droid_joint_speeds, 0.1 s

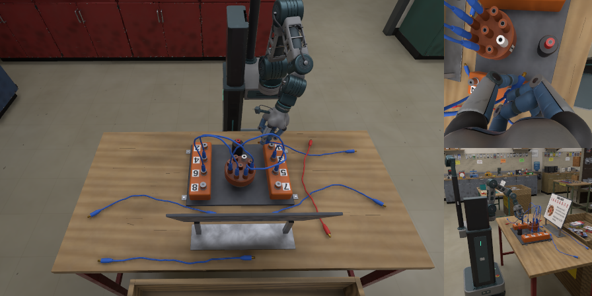R joints 109 -30 1 131 26 35 -148, -53 -489 162, -32 -23 -92, 55 75 -37, 10, tips 0 -13 158, -15 0 130, 0 16 157, 23 0 97. Torso joints 570. Base. Camera -252 -1186 990, 1 62 -78, 100 -2 0

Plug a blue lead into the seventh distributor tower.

[-0.33, 0.92, -0.22, 0.10, -0.37, -0.15, 0.07, 1.00, 0.000, 0.000, 0.000, 0.000, 0.000, 0.000, 0.000, 0.000, 0.000, 0.000, 0.000, 0.000, 0.001, 0.000, 0.000, 0.00]
